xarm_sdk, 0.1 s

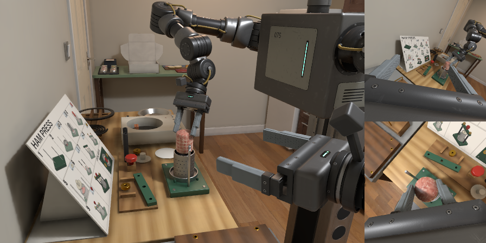R 442 -54 1022, 39 41 -83, 72 -70 0, 50. L 497 419 1179, 45 -89 -7, -89 -45 9, 110. Camera 716 763 1364, -29 -89 -34, -95 30 2
right.set_servo_cartesian([442.2, -53.5, 1022.2, -179.8, -34.3, 45.8])
right.set_gripper_position(387)
left.set_servo_cartesian([496.8, 418.5, 1178.6, 128.7, -83.6, -11.8])
left.set_gripper_position(850)

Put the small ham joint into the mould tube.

right.set_servo_cartesian([442.3, -53.3, 1012.5, -179.8, -34.4, 45.8])
right.set_gripper_position(314)
left.set_servo_cartesian([496.7, 418.6, 1178.7, 128.7, -83.6, -11.8])
